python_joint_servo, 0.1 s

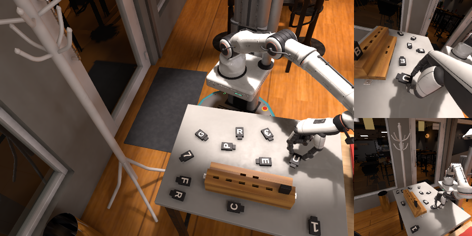R joints -64 52 48 -82 136 110, 472 511 904, 34 -1 -94, -3 -100 0, 16, tips 22 42 176, 22 94 177, 9 64 89, -14 61 79, -31 59 72. Torso joints 408. Base. Camera 1116 496 1900, -44 -42 -79, -56 82 -13
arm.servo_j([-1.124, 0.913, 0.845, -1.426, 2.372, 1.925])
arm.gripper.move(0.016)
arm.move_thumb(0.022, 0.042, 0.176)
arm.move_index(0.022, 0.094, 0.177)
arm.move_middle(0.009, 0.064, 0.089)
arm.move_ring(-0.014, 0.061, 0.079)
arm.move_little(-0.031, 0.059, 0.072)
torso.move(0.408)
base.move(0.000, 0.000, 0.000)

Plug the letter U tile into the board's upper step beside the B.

arm.servo_j([-1.098, 0.869, 0.884, -1.331, 2.320, 2.067])
arm.gripper.move(0.001)
arm.move_thumb(0.023, 0.050, 0.174)
arm.move_index(0.023, 0.085, 0.175)
arm.move_little(-0.030, 0.059, 0.072)
